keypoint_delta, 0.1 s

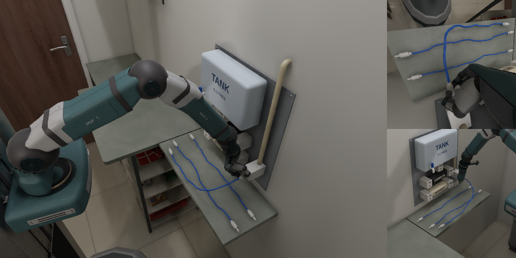R 205 795 631, 75 62 -22, -47 74 49, 1, tips 21 35 106, 19 57 109, 7 45 63. Camera 1775, 0 65 76, 100 0 0

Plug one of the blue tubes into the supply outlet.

R508498504500501503504495499t500521484i506473479m500500500
